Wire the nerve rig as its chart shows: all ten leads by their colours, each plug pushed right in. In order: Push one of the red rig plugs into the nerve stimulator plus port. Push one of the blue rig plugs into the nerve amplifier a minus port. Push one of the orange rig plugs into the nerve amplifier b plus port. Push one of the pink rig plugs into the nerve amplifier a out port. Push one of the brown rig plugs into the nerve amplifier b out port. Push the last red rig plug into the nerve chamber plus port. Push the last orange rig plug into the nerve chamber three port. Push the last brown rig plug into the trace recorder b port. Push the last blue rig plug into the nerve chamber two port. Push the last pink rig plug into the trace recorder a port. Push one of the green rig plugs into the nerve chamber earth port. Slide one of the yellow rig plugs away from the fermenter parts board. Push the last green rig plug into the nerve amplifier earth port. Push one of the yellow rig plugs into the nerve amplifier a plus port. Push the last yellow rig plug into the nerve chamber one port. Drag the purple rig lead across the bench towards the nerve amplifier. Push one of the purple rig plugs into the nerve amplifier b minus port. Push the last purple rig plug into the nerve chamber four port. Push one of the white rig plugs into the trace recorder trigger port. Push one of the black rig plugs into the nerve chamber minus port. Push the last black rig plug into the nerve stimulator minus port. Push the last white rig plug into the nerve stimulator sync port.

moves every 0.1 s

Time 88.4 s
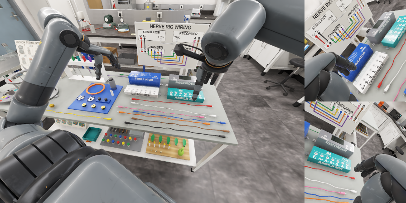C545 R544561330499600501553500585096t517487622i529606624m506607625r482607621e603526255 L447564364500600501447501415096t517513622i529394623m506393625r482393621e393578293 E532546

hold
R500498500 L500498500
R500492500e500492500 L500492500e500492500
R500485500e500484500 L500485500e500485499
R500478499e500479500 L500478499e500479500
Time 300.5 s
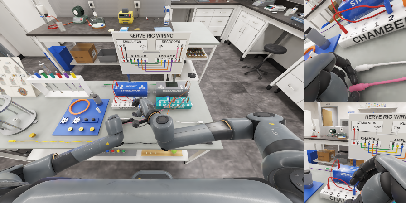C552 R477612326438574525505472596027t517525623i526569624m506569624r487541566e596586289 L442666330500600500555500416002t517467607i525440609m506456575r487460567e391600249 E500552

hold
L500501500t500501500i500500501
Lt500500499i500501499r500500499
Lt501498498i500502498m500500497r500500497
Lt501496498i500503498
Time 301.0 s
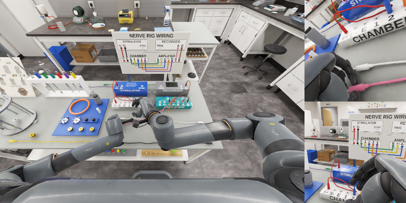C552 R477612326438574525505472596027t517525623i526569624m506569624r487541566e596586289 L442666330500600500555500416001t517467607i525443608m506456573r487460565e391600249 E500552

L500501500t501495498i500505498m500500497r500500497
Lm500500497r500500497
Li500504499m500500497r500500497
L500501500m500500497r500500497
Lm500500497r500500497
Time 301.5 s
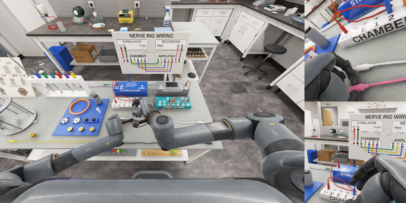C552 R477612326438574525505472596027t517525623i526569624m506569624r487541566e596586289 L442666330500600500555500416000t517466606i525444608m506456569r487460561e391600249 E500552

Lm500500497
Lm500500497r500499498
hold
Lm500500497r500499499
hold
L500495500t501493498i500506498m500499499r500499499
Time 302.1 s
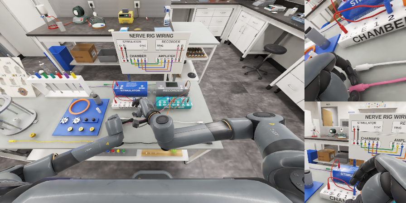C552 R477612326438574525505472596027t517525623i526569624m506569624r487541566e596586289 L442666330500600500555500416000t517466606i525444608m506456564r487459558e391600249 E500552

L500485500t501491497i499508497
L502473500499500497500t501490497i499509496r500499499
L504464499497502493500t502490496i499509495
L507465499496504489500e486482499
L509472499495506486500
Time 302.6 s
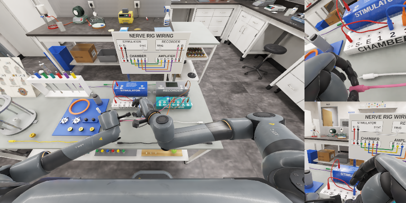C552 R477612326438574525505472596027t517525623i526569624m506569624r487541566e596586289 L444654330507600497553494415000t516465607i525445609m506455564r486457557e386595248 E500552

L510480500494506484500
L510484499494506484500
L510486499494506484500
L511487499494506483500
L511489499494506483500
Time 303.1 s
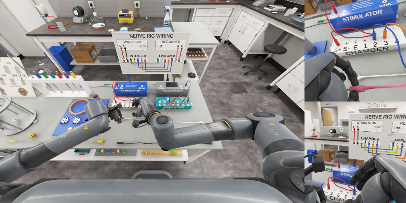C552 R477612326438574525505472596027t517525623i526569624m506569624r487541566e596586289 L451643329537591483536469412000t516465607i525445609m506455564r486457556e382588247 E500552

L510489500494506484500
L510489500494506484500
L511489500495506483500
R498502502 L511489499495506483500
R495505505 L511489499494506484500
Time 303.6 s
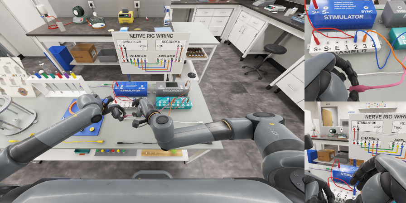C552 R477613326438574525505472596027t517525623i526569624m506569624r487541566e596586289 L458638328558576470515454413000t516465607i525445609m506455564r486457556e380585246 E500552

R491510504 L510491500494505486500
R486516499 L508493500496504489500
R484518496 L505495499498503493500
R487515497 L502498499499501496500
R492509498e491504502
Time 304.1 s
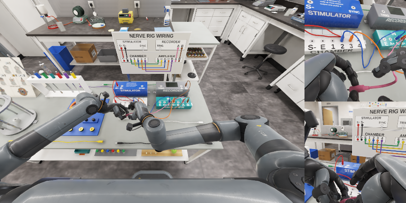C552 R471620327438574525505472596027t517525623i526569624m506569624r487541566e589592289 L462633328569560460498446416000t516465607i525445609m506455564r486457556e381586248 E500552

R496504499
hold
hold
hold
R496507500
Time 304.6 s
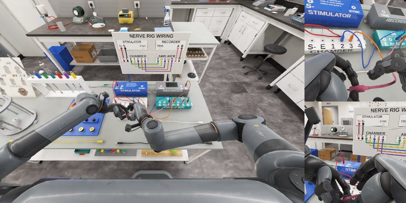C552 R469622327438574525506472596027t517525623i526569624m506569624r487541566e588592290 L462633328570560460498446416000t516465607i525445609m506455564r486457556e381587247 E500552

R492513500
R490514500
R491511500
R494507500
hold
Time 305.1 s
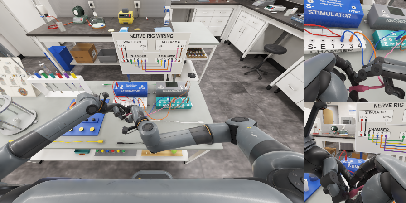C552 R465627327438574525506472596027t517525623i526569624m506569624r487541566e584596289 L462633328570560460498446416000t516465607i525445609m506455564r486457556e381586247 E500552

Rr500499501
hold
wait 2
Rt500503500i500497500m500497500 Lt504490496i499510494
Rt500504500i500496500m500496500
Rt500504500i500496500m500496500
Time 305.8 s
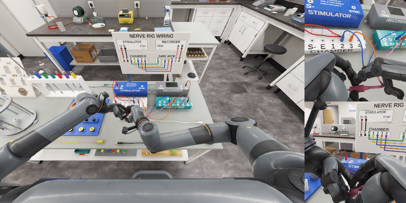C552 R465627327438574525506472596023t517527623i525566624m506566624r487540567e583596289 L462633328570560460498446416000t516465607i525445609m506455564r486457556e381587247 E500552

Rt500504500i500496500m500496500
Rt500504500i500496500m500496500
Rt500504500i500496500m500496500
Rt500504500i500496500m500495500
Rt500505500i500496500m500495500
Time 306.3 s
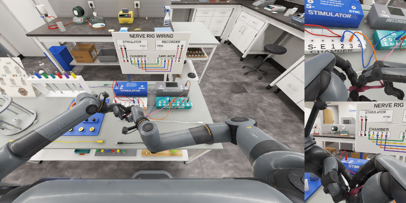C552 R465627327438574525505472596014t517531624i525561624m506561624r487540567e583596289 L462633328570560460498446416000t516465607i525445609m506455564r486457556e381587247 E500552

Rt500506500i500496500m500495500
Rt500506500i500495500m500501500
Rt501508499i500499500
Rt501509499i500501500
Rt501509499
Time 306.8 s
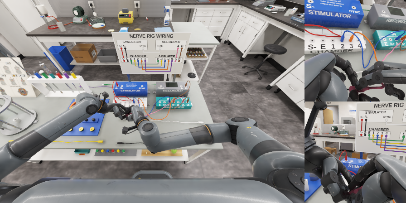C552 R465627327438574525505472596008t516535625i525558625m506560625r487540567e584596289 L462633328570560460498446416000t516464607i525444609m506455564r486457556e381587247 E500552

Rt501509499
Rt501509499
Rt501509498i500497499m500498499
Rt503517494i499491497m500492497r500501498 Lt504492497
Rt504528488i499486495m500487494r500500497
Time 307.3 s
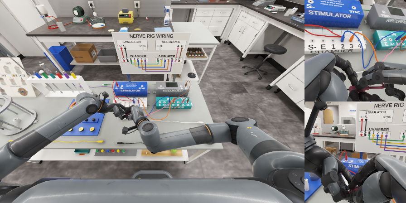C552 R465627327438574525505472596003t515539625i525558625m506560625r487540567e584596289 L462633328570560460498446416000t516464607i525444609m506455564r486457556e381587248 E500552

Rt506533484i499483494m500484493r500500497
Rr500500497
Rr500500497
Rr500500497
Rr500500497
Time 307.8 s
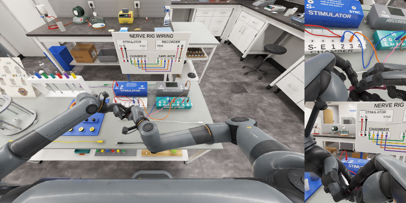C552 R465627327438574525505472596000t515541624i524556625m506559625r487540562e584596289 L462633328570560460498446416000t516464607i525444609m506455564r486457556e381587248 E500552

hold
Rr500501497 L500500500
hold
R500500501
Ri499486494r500501498
hold
L500500500
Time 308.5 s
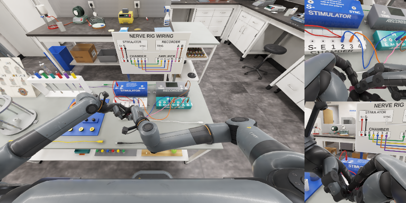C552 R465627327438574525505472596000t515541624i524555625m506559625r487542557e583596289 L462633328570560460498446416000t516465607i525444609m506455564r486457556e381587248 E500552

hold
hold
hold
L500500499t503495498i500507496
L501500498t501499500i500501500
Lt500501500i500499500
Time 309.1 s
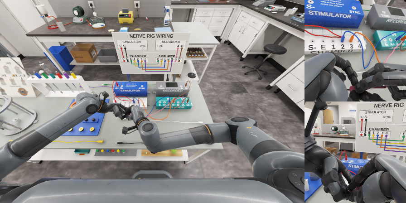C552 R465627327438574525505472596000t515541624i524555625m506559625r487542556e583596289 L462633328570560460498446416000t516465607i525444609m506455564r486457556e381587248 E500552

L501499498t500502500i500499500
Lt500503500i500499499
Lt500504500i500498499
Lt501508501i501494499m500501503r500501503
Lt502508501i501493500m500500506r500502506
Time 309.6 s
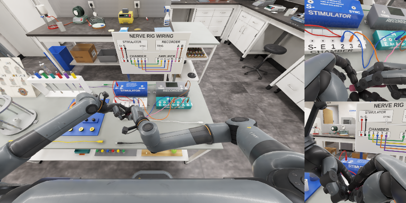C552 R465627327438574525505472596000t515541624i524555624m506559625r487542556e584596289 L462633328570560460498446416004t516468607i525439609m506455564r487458557e381586248 E500552

Lt502508501m500500506r500502507
Lt502506501i500499500m500500506r500501506
Lt502503501i500501500m500501505r500500504
Lt502500500m500501504
L497498502
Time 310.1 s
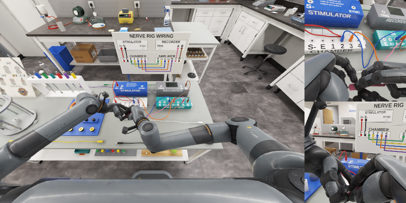C552 R465627327438574525506472596000t515542624i524555625m506560625r487542556e583596289 L462633328570560460498446416014t518476608i526436609m506456574r487459566e381586247 E500552

L491492506t501498499r500500501
L485487509t501497499
L482485510t500497500
L484487509t499497500
L491492505
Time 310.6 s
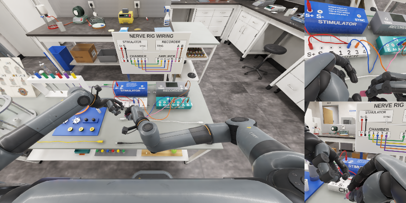C552 R465627327438574525505472596000t515542624i524555624m506560625r487542556e583596289 L454627332570560460498446416010t518473607i526436609m506456574r487460567e379583248 E500552

hold
hold
L499501501501500504500
R502500501 L498501503503499508500
R509499507499501498500 L496500504506498511500
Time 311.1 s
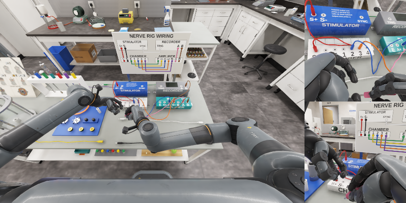C552 R466628327438575525506472596000t515542624i524555624m506560625r487542556e584595289 L453627333565566463503448414009t518472607i526436609m506456574r487460567e379581249 E500552

R517497515499502496500 L495501505507498514500
R528496524498502493500e518481505 L495501505508498516500
R536495531497503491500e522474506 L496501506508498516500
R540495534497504491500e523472504 L496501506508498516500
R540495534498504490500e521472503 L495501505508498516500
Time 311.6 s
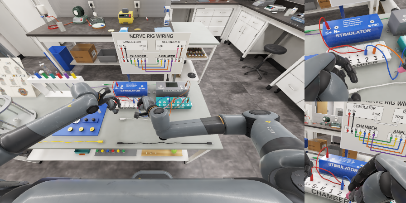C552 R484626342451584525507476597000t515542624i524555624m506560625r487542556e593585291 L450628337544587476520465408009t518472607i526436609m506456574r487460567e378579251 E500552

R540495533497503490500e519473502 L494501505508498516500
R540494534497504490500e517473502 L495502505508498516500
R540495534497504490500e513474502 L496502506508498516500
R540495534498504490500e511476501 L496502506508498515500
R540495534498504490500e509477501 L495502505508498515500
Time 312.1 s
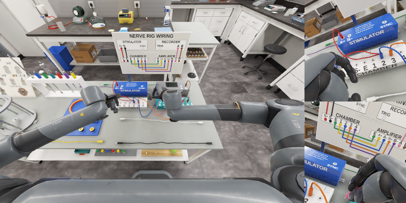C552 R506623360469592523510479597000t515542624i524555624m506560625r487542556e602571292 L446629340517598491531486406009t518472607i526436609m506456574r487460567e380581256 E500552

R539495534497504490500e507477502 L495502505508498515500
R539494534497503490500e505479502 L497502504506499513500
R540495534497504490500e503483502 L498502503504499509500
R540495535497504490500e501484503 L499501502502499505500
R539495534498504491500e499483505
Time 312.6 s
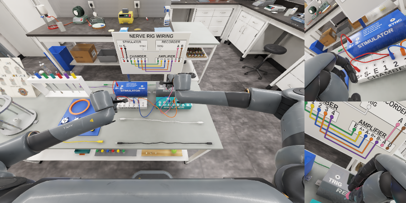C552 R528621379487597519513483598000t515542624i524555624m506560625r487542556e604561293 L444630342500600500534500406009t518472607i526436609m506456574r487460567e382584260 E500552

R540495534498504490500e498485505
R540495534497504490500
R539495534497503490500
R538498533498503490500
R534509529498503492500
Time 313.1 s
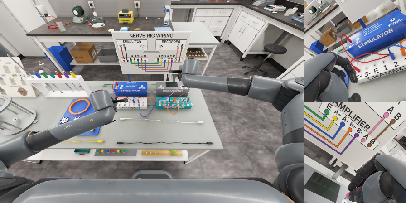C552 R550619397505599514517485598000t515542624i524555624m506560625r487542556e601555296 L444630342500600500534500406009t518472607i526436609m506456574r487460567e382583260 E500552

R527521523498503493500
R516527513
R505526504e493511503
R500516499
R499505499 L500500499
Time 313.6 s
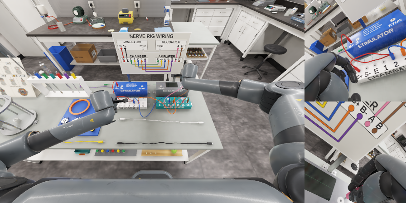C552 R556630401510599512518486597000t515542624i524555624m506560625r487542556e597560299 L444630342500600499534500406009t518472607i526436609m506456574r487460567e382584260 E500552

hold
hold
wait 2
R499501499
R498503498
R498505499
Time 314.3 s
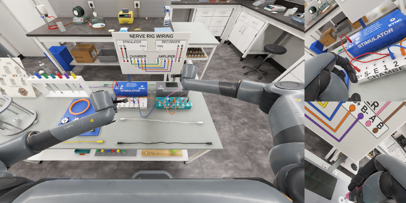C552 R555631401510599512518486597000t515542624i524555624m506560625r487542556e596561299 L444630342500600499534499406009t518472607i526436609m506456574r487460567e382584260 E500552

R500506500
R501506501
R501506500
R501505499
R500505499
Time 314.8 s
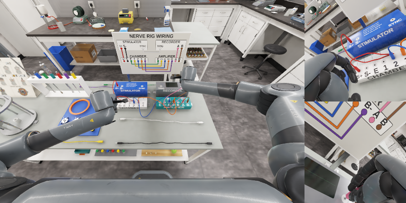C552 R555634401510599512518486597000t515542624i524555624m506560625r487542556e596562299 L444630342500600499534500406009t518472607i526436609m506456574r487460567e382584260 E500552

R500505499
hold
hold
hold
R500506499
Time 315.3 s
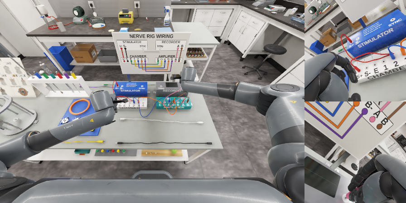C552 R555634401510599513518485597000t515542624i524555624m506560625r487542556e596563299 L444630342500600500534500406009t518472607i526436609m506456574r487460567e383584260 E500552

R500509498
R501512497
R501514497
R501516497
R501518497
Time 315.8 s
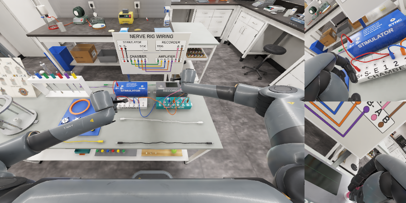C552 R555636401511598514518484597000t514543623i524554624m506560625r487542556e596565300 L444630342500600500534500406009t518472607i526436609m506456574r487460567e383584261 E500552

R501519497
R501518497
R501518497
R501519498
R500516501
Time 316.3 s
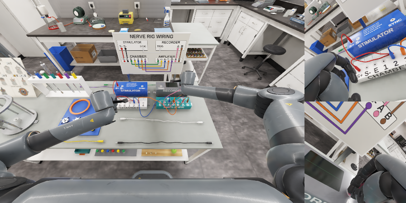C552 R556638401511598514518484597000t514547622i524549622m506564626r487542556e596566300 L444630343500600500534500406009t518472607i526436609m506456574r487460567e383584261 E500552

hold
hold
R501509501t504513495i500496498m500489496 L496498501
R501503501t501500500i500501500m500499500e501495501 L490493499
R500502501t501499500m500501500 L484488499500500500500
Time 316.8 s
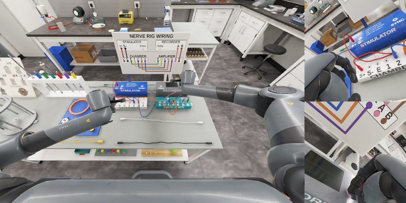C552 R555638400511599513518485597000t512545622i524549622m506565627r487542556e596565299 L441628341500600500534500406009t518472607i526436609m506456574r487460567e381581258 E500552

R500500501t501499500i500502501m500501500 L480484498
R500490500500500500500t502499500i500504501m500501500 L477482501501500500500
R500478499t501498499i500504500m500502499 L476482504
R501464492501500500500t502488500i501511501m500506498r500499504 L475483506502500501500
R502458481t503483501i501514502m500508498r500498506e520475489 L474484506504500502500
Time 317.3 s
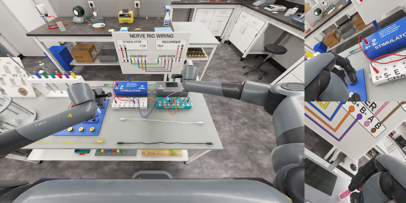C552 R556627397511598514518484597010t513538622i524557623m506571625r487541559e599560297 L428618342499600502534502406009t518472607i526436609m506456574r487460567e375570251 E500552

R505463468t503485502i501513502m500504499r500498506e527475480 L473486505506501502500e493474485
R511473458501499500500t502491501i501508501m500499500r500500506e531478472 L473487505506501502500e493471484
R521480457503498501500m500496500r500500504 L473489506507501502500
R531482460505497501500t501498500m500496500r500500503 L474490508507501503500
R539484465506496501500i500501500 L476490512507500503500
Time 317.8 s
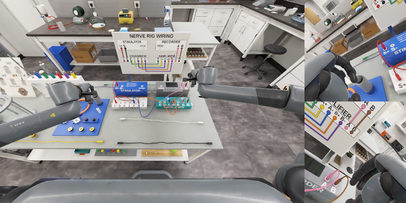C552 R566613377510597521515478596027t516525623i525568625m506570625r487540566e615549281 L414612347495599514531515406009t518472607i526436609m506456574r487460567e372556243 E500552

R543484469507495501500 L477490515507500502500
R543485470508495502500 L476491517507501502500
R543485470509495502500 L476492517506501502500
R543484470509495501500 L476491516506501502500
R543485471509495501500 L477491516507501502500
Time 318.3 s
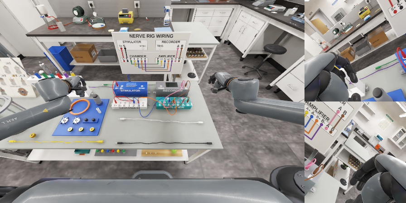C552 R589604362505592538507462592027t517525623i525569625m506569625r487540566e625536251 L401606356492596526529527408009t518472607i526436609m506456574r487460567e371554241 E500552

R538487474507495501500 L480493514506500502500
R533490478506496501500 L483493513505500502500
R530490481505497502500 L485494512505501502500
R527493482504497502500e495490475 L486495510504501501500e500501500
R523495484503498501500 L489496507503500501500
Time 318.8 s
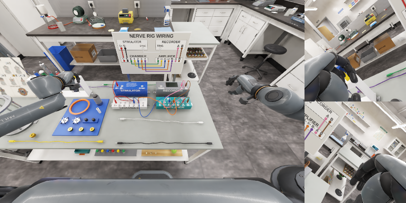C552 R605598351501587549501451587027t517525623i525569625m506569625r487540566e622524234 L392603363490594534527535410009t518472607i526436609m506456574r487460567e371555240 E500552

R514498491 L494497504
L498499502501500500500
R501500501
hold
B502500500
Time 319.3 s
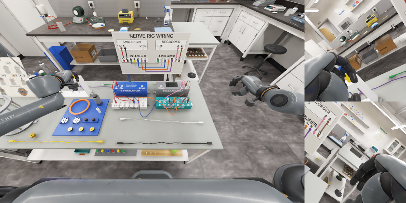C552 R607598350500587549501451587027t517525623i525569625m506569625r487540566e622524231 L392603364490593535527537411009t518472607i526436609m506456574r487460567e371556240 E500552

L500500499 B511500500
B526500500
B539500500
B543500500
B536500501
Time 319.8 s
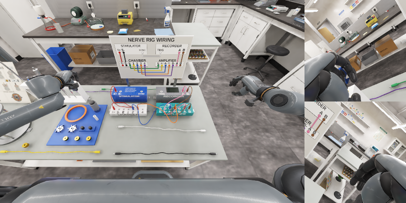C552 R607598350500587549501451587027t517525623i525569625m506569625r487540566e622524231 L391603363490593535527537411009t518472607i526436609m506456574r487460567e371556240 E500552

B522500501
hold
hold
hold
hold
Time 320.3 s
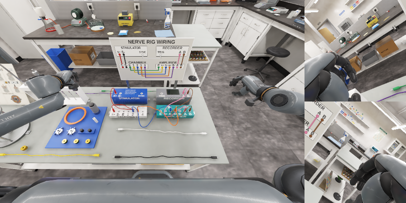C552 R607597351500587550501450587027t517525623i525569625m506569625r487540566e622524233 L391602364489593536527537411009t518472607i526436609m506456574r487460567e371556242 E500552

hold
hold
hold
hold
hold
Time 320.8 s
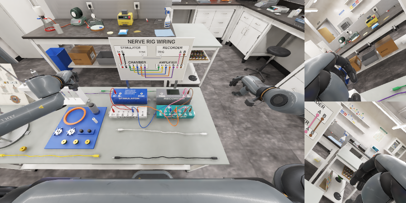C552 R607598350500587549501451587027t517525623i525569625m506569625r487540566e622524232 L391602364490593535527537411009t518472607i526436609m506456574r487460567e371556241 E500552

hold
R500503502 L500503502
R500508501e500508500 L500508501e500508500
R500515499e500516499 L500515499e500516500
R500522499e500521501 L500522499e500522500
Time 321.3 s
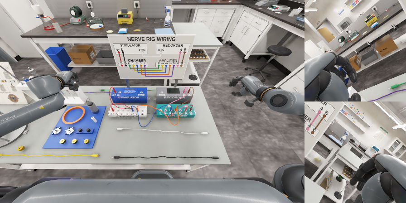C552 R607598350500587549501451587027t517525623i525569625m506569625r487540566e622523231 L391603363490593535527537411009t518472607i526436609m506456574r487460567e371555240 E500552

R500526500e501522503 L500527500e500526500
R500525501e501522502 L500525501e500524500
R499520501e500520500 L500520501e500520500
R500519500e500520499 L500518500e500519500
R500520499e500520500 L500520499e500521500
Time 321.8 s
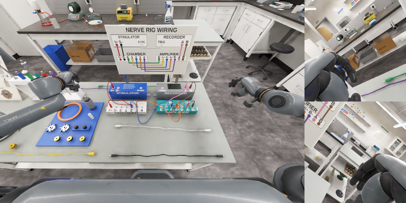C552 R608600350500587549501451587027t517525623i525569625m506569625r487540566e622523232 L391604364490593535527537411009t518472607i526436609m506456574r487460567e372556240 E500552

R500519500e500520500 L500519499e500520500
R500518500e499519499 L500518500e500518500
R500512500e499518496 L500513500e500513500
hold
R500500500
